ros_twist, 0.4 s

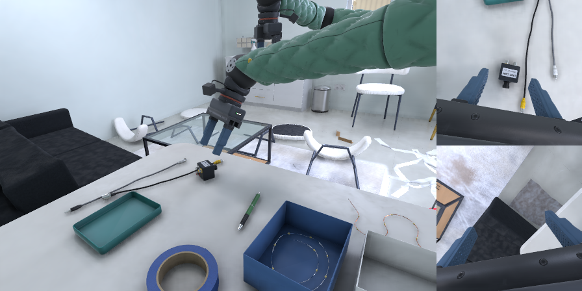R 681 -469 268, 0 0 -100, 0 100 0, 110. L 948 -220 92, 48 13 -87, 25 -97 0, 66. Camera 1060 379 364, -20 -89 -41, -97 24 -5

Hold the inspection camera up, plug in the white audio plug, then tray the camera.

right_twist: {linear: {x: -0.001, y: 0.001, z: 0.001}, angular: {x: 0.00, y: 0.00, z: 0.00}}
right_gripper: {position: 0.110}
left_twist: {linear: {x: 0.001, y: -0.002, z: -0.006}, angular: {x: 0.00, y: 0.00, z: 0.00}}
left_gripper: {position: 0.066}
